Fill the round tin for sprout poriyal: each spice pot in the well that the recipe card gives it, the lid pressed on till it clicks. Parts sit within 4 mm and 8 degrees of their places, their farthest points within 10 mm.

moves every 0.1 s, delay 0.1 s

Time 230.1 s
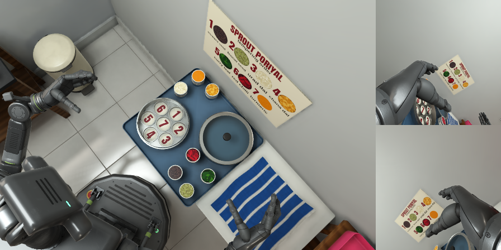C576 R544689243488487598597477508096t515488623i521606624m504606625r487607622l472604602e478731140 L420702327594486468469507405096t515512623i521394624m504394625r487393622l472396602e339752259

hold
Lm500502500
R500499500 Li498500500m500519499r500511501l500502501
Li496500500m500544485r500542494l502524507
Li495500500m502555462r502564467l506554496
Lm502541456r503551448l507561468
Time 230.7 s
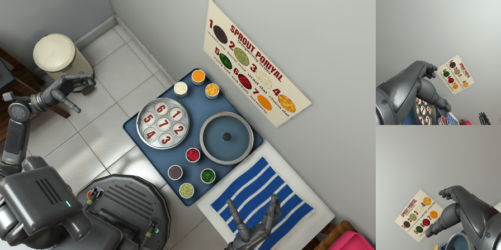C576 R544689243488487598597477508096t515488623i521606624m504606625r487607622l472604602e478731140 L420702327594486468469507405081t515512623i517394624m504438610r488437614l474423609e339752259

Li498500500r502524456l505539455
L500499501r501504479l501511465
Lm500501493l500499483
R500500501 Li500501500r500499495
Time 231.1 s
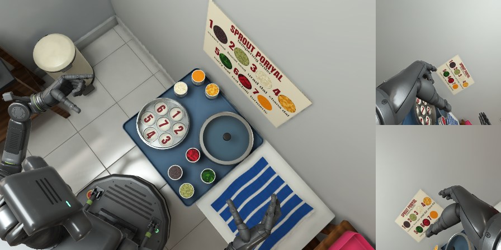C576 R544689243488487598597477508096t515488623i521606624m504606625r487607622l472604602e478731140 L420702327594486468469507405072t515512623i516395624m506457578r490461571l478461563e339752259

L506501502500499503500t500494501i500506501l501500497
L515504504500498507500t500489501i500511501
L527506507501496513500t500488501i500515501
L536508510502495517500t500487500i500507500e500495535
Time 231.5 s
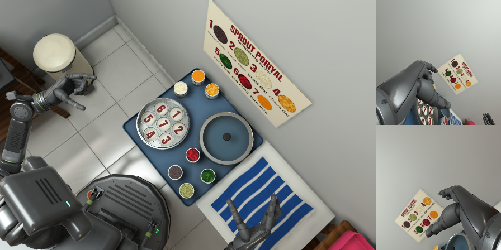C576 R544689243489487598597477508096t515488623i521606624m504606625r487607622l472604602e478731140 L424703328595492469470505405059t515504624i516404625m506457575r490460566l479461560e338751261

L545511512502494519500t500494500i500506500e516500541
L551514514501493520500t500495500e534505542
L554516515501493520500t500493500i500509500m500500499r500500499l500500499e548507540
R500499500 L555516515502493521500t500498500i500501500r500500499
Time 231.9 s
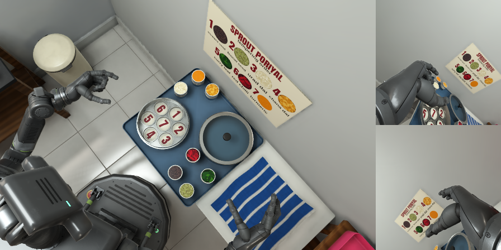C576 R544689243489487598597477508096t515488623i521606624m504606625r487607622l472604602e479731140 L444710334596520478477500403044t515494624i516413625m506457575r490460566l479461560e347751279

L556519515502493521500r500501500
L554520515502493521500r500500501
L554522514502493520500i499499500
L553523513502493520500e550487528
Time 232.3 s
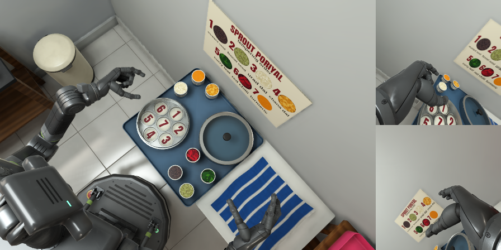C576 R544689243489487598597477508096t515488623i521606624m504606625r487607622l472604602e478731140 L466719340588546487486498401044t515493624i515413625m506457574r490460566l479461559e370751292

L553526513502493521500e543481531
L551529513502493521500e536474537
L545530512502493520500e532470536
L537528510502493520500e530468533
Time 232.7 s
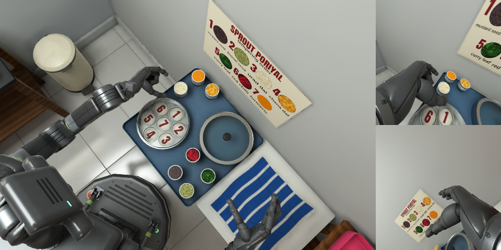C576 R544689243489487598597477508096t515488623i521606624m504606625r487607622l472604602e478731140 L486731345573568495496498400044t515493624i515413625m506457574r490460567l479461559e385742304

L528523508502494518500e529472523
L520519505501495515500e528481511
L511513502501497510500
hold
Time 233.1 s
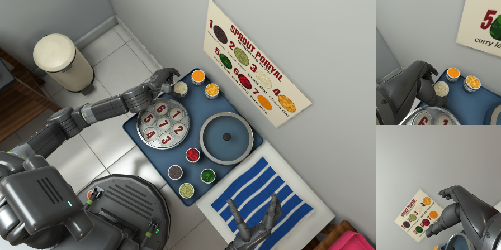C576 R544689243489487598597477508096t515488623i521606624m504606625r487607622l472604602e478731140 L494740348558581501503499400044t515493624i515413625m506457574r490460567l479461559e394734310

L500500500
hold
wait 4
L498498499
hold
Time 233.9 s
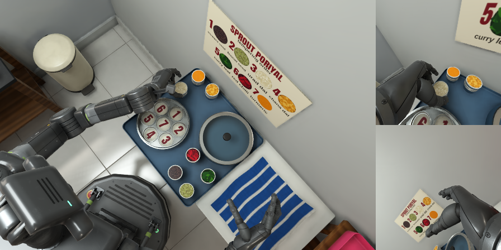C576 R544689243488487598597477508096t515488623i521606624m504606625r487607622l472604602e478731140 L495740348556583502503500400044t515493624i515413625m506457574r490460567l479461559e396733310

hold
L499499500
hold
L499500500
L500506501
L500513501
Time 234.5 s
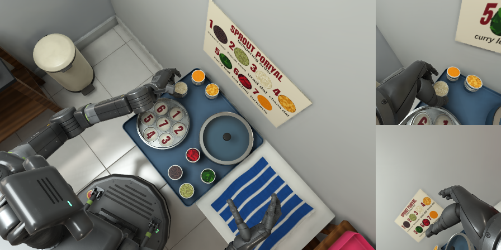C576 R544689243488487598597477508096t515488623i521606624m504606625r487607622l472604602e478731140 L494741348556583502503500400044t515493624i515413625m506457574r490460567l479461559e396734310

L500520501
L500521500500499500500
L499517500
L499510499
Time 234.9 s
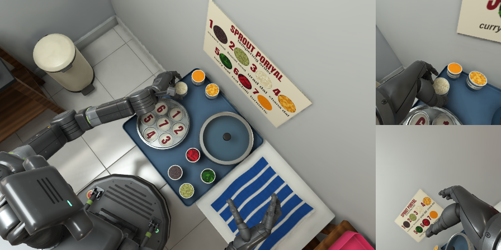C576 R544689243488487598597477508096t515488623i521606624m504606625r487607622l472604602e478731140 L495749348556583502504500400044t515493624i515413625m506457574r490460567l479461559e395736308

L499504500
hold
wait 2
Lt499497500i500504500
Lt499491500i500509500
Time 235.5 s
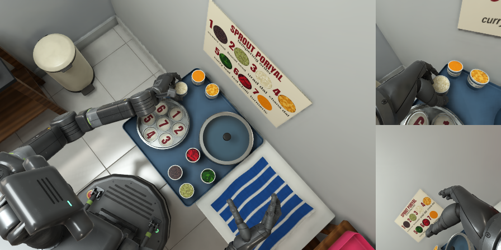C576 R544689243488487598597477508096t515488623i521606624m504606625r487607622l472604602e478731140 L495750348556583502504500400044t515493624i515413625m506457574r490460567l479461559e395737307

Lt500488500i500512500
Lt500499500i500501500r500500499
Lt501496500i501505500m500500499
Lt501488499i502512499m500500497r500500497l500500498
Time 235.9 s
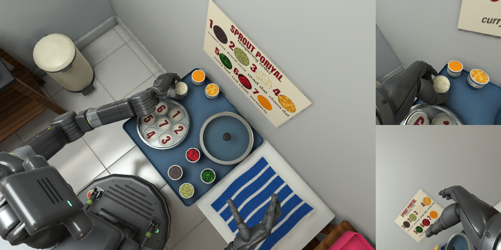C576 R544689243488487598597477508096t515488623i521606624m504606625r487607622l472604602e478731140 L495750348556583502504500400033t515487624i515420625m506457574r490460566l479461559e395737307

Lt501479497i502521497r500500497
Lm501500497r500500497l501500497
L499497500t502478496i502521496m501500497r500500497
L499491500m500500497r500500497l501499498
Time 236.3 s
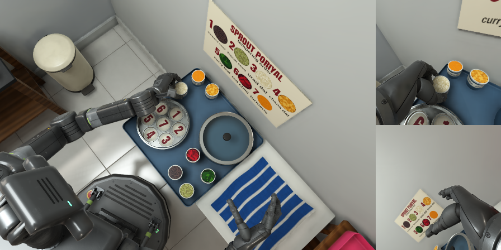C576 R544689243488487598597477508096t515488623i521606624m504606625r487607622l472604602e478731140 L495750348556583502504500400030t515485625i515423625m507456570r490460562l479461556e395737307

L499483500m500500497r500500497l500499498
L499473498500501500500m500500497r500500497l500500498e505490509
L498467494m500500497l500500498e505488510
L494463483500503500500m500500497r500499497l500499498
